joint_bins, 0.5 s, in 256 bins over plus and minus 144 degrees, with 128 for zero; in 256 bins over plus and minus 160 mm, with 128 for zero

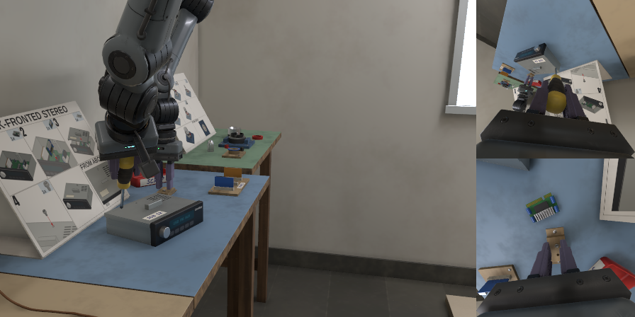R joints 49 30 -115 75 -36 -23 -130, 329 -207 856, 0 1 -100, 99 -14 0, 20. L joints 51 72 -113 103 -4 13 44, 317 272 1027, 22 -66 -71, 92 39 -8, 30. Torso joints 726. Base. Camera 88 1158 1262, 2 -97 -23, -100 -3 1

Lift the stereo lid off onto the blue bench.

127 135 131 144 139 126 129 87 128 128 128 128 128 128 128 1 128 128 128 128
